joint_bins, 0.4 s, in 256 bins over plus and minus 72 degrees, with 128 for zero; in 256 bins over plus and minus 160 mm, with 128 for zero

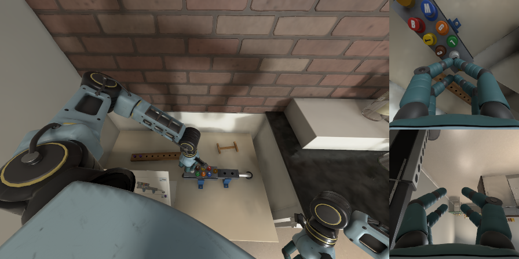R joints 58 66 -94 127 88 -100 136, 192 -268 1063, -62 -20 -76, 31 -95 0, 26, tips 18 -21 131, 19 21 131, -19 20 131, -19 -21 131. L joints 80 51 -121 119 -115 62 -113, 330 191 985, -5 2 -100, -98 17 5, 0, tips 18 5 129, 19 -9 130, -19 -7 130, -19 6 130. Torso joints 924. Base. Camera 119 37 1616, 52 31 -80, 50 -86 0

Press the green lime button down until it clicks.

128 128 128 127 128 128 128 59 128 128 128 128 128 128 128 128 128 128 128 128 120 127 135 131 122 132 185 0 128 110 116 128 153 107 128 152 106 128 104 106 129 128 128 128
